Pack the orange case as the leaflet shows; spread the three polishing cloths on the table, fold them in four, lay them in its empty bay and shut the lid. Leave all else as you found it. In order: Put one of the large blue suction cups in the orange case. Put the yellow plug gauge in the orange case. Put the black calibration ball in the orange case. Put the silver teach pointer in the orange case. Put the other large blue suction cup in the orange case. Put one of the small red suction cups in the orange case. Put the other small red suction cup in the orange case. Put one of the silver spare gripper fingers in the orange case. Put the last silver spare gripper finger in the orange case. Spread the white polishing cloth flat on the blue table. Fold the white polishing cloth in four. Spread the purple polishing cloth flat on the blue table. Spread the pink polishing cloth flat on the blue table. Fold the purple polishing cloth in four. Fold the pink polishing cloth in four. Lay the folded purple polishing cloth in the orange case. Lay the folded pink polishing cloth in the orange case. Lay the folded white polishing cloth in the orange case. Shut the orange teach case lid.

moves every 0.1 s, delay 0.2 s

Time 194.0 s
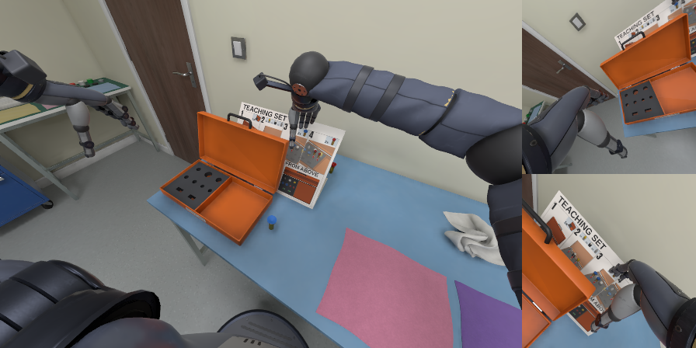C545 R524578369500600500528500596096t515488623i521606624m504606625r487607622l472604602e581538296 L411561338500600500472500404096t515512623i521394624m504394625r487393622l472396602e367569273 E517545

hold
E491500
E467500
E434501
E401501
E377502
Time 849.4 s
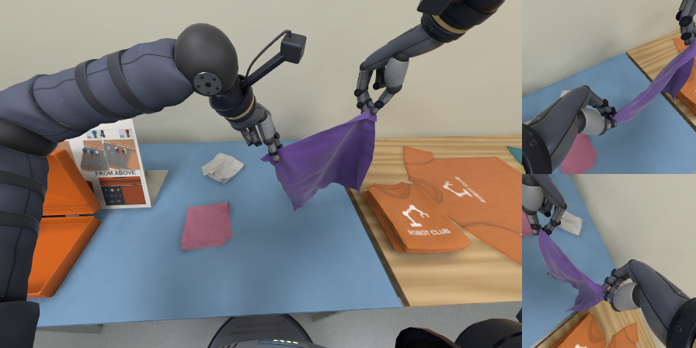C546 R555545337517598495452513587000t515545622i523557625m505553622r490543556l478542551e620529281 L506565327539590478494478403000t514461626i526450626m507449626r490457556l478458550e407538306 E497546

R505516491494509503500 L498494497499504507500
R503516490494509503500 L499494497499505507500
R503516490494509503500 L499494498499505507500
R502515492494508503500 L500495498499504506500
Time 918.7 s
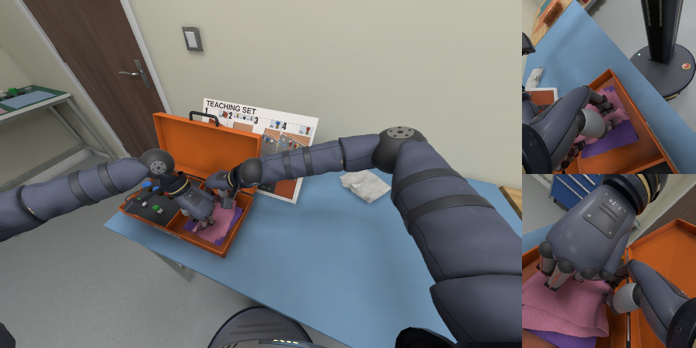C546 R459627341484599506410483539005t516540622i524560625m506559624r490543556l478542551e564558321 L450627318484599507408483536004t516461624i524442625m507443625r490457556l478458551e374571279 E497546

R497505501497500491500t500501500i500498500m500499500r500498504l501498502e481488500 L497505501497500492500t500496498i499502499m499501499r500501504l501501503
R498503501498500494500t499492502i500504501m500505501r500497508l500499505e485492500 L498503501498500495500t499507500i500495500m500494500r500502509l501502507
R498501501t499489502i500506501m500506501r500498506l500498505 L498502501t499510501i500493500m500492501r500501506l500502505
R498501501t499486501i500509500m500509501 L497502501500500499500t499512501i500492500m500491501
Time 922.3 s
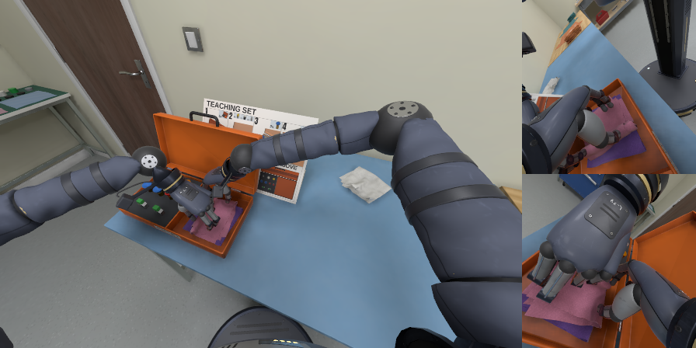C546 R462623340500600500408500540046t515516624i524577625m507578626r490540566l479539560e559546321 L453623317499600500407500537046t515484624i524422625m506423625r490460566l479461559e374572277 E497546

R499509499 L502510498500500499500
R500510499 L503511498
R501509499501500500500 L503509498
R503508498 L504508498
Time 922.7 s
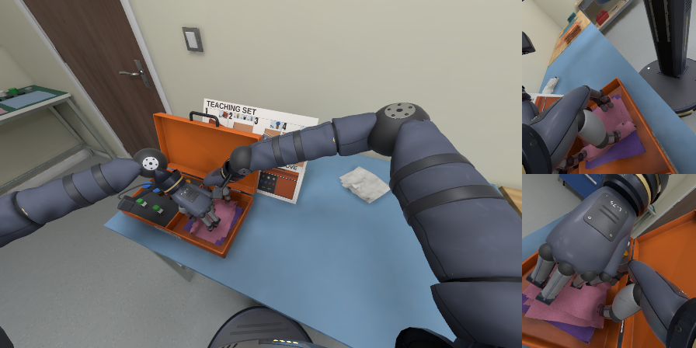C546 R462624340500600500408500540046t515516624i524577625m507578626r490540566l479539560e559547322 L454625317500600500407500537046t515484624i524422625m506423625r490460566l479461559e374573277 E497546

R504507498 L504507498
R504506499 L504506498
R504506499 L504506499
R503506499 L503505499
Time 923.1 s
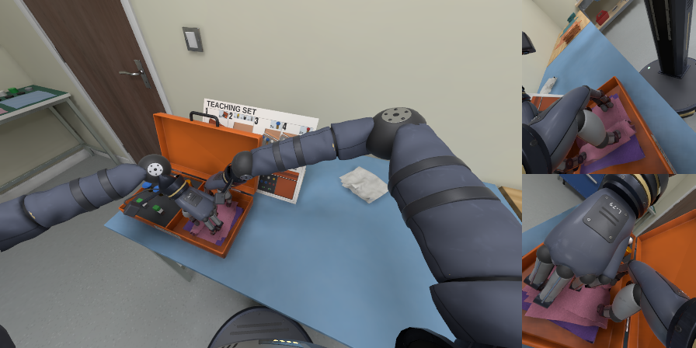C546 R463628339500600501408500540047t515516624i524578625m507578626r490540566l479539560e559549322 L455628316500600500407500537046t515484624i524422625m506423625r490460566l479461559e374575277 E497546

R503506499
Rm499500500
Lt501498500
hold
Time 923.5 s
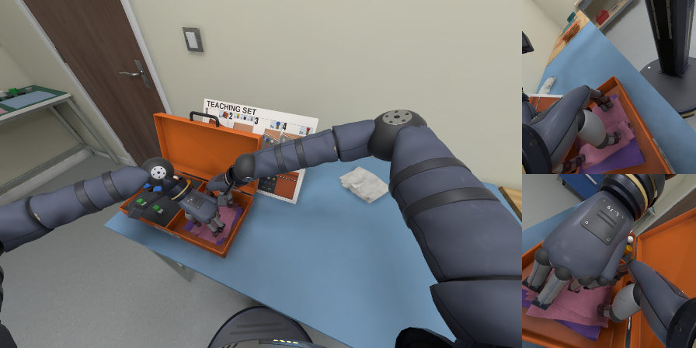C546 R464629339499600501408499540047t515516624i524579625m507578625r490540566l479539560e560550322 L456630316500600500407500536048t514486624i524422625m506423625r490460566l479461559e375576278 E497546

L500501500
Ri500498500 Lt502497500
Rt500497500i500501500m500502500 Lt502500501i500497500m500497501
R500504501m500503500 L499501501
R499504501t500496500i500503500m500504499 L498501501t502502500i500494500m500495500
R498503501t500496500i500503500m500505499 L497501501t501503500i500494500
R498503501t500496500i500504500m500505500 L497502501t501504500i500494500m500497500
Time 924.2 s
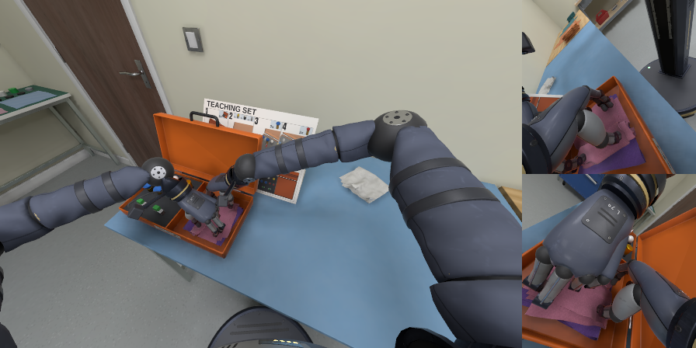C546 R464629339499600501408499540050t515515624i524580625m506579625r490540566l479539560e560551322 L456630316500600500407500537050t515486625i524421625m506421626r490460566l479461559e375575278 E497546

R498502501t500496500i500505500m500506500 L497501502t501506500i500494500m500497500
R498501501t500496500i500505500m500506500 L497501502t501507500i500494500m500496500
R497501501t500496500i499506500m500506500 L497501501t501508499i500494499m500495500
R497501501t500496500i499506500m500503501 L497501501t500508499i500494499m500494500e498496499
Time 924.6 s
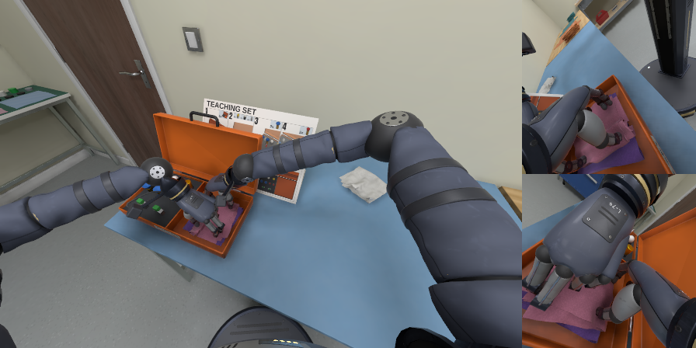C546 R463630339499600501408499540059t515510624i524584625m506585625r490540566l479539560e559551322 L455630316500600500407500537058t515489625i524414625m506417625r490460566l479461559e374575277 E497546

R497501501t500495500i499507500m500502501 L497500501t500508499i500494499m500493500
R498500502t500494500i500507500m500502501 L497500501t500508500i500495500m500493500
R498500501t500493500i500506500m500502500 L497500501t500507500i500496500m500493500
R497500501t500492500i500506500m500504500 L497500501t500503500i500499501m500492500
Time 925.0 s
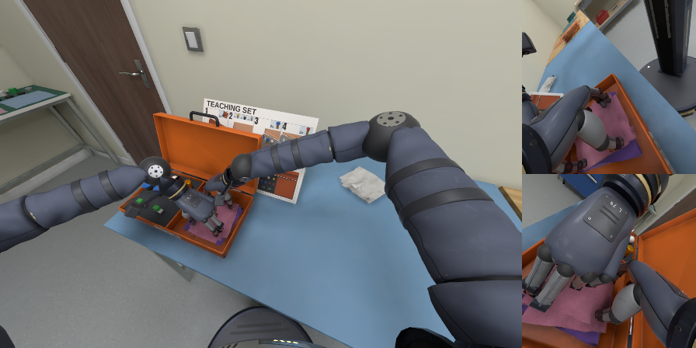C546 R462630340500600500408500540070t515506625i523591625m506590625r490540566l479539560e558551322 L454630316500600500407500536074t516498624i524407625m506411625r490460566l479461559e374574277 E497546

R497500501t500493499i500505499 L498500501t499499501m500493500
R498500501t500497500i500499500 L498501501
R499500500t500501500i500497500 Li500501500m500498500
Ri500496501 Lt500495500i500502500m500502500
